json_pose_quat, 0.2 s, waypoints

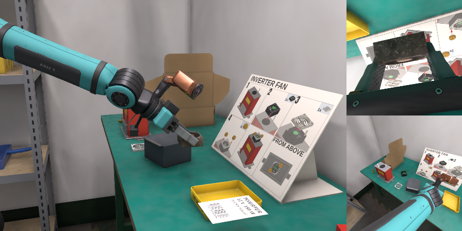R 519 -457 128, 63 -44 -64, 58 82 0, 59. Camera -136 -1016 411, 70 67 -25, 69 -72 0
{"arm": {"position": [0.519, -0.457, 0.128], "rotation": [0.407, 0.274, 0.862, -0.127], "gripper": 0.059}}

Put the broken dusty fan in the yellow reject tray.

{"arm": {"position": [0.495, -0.531, 0.108], "rotation": [0.409, 0.272, 0.862, -0.126], "gripper": 0.050}}
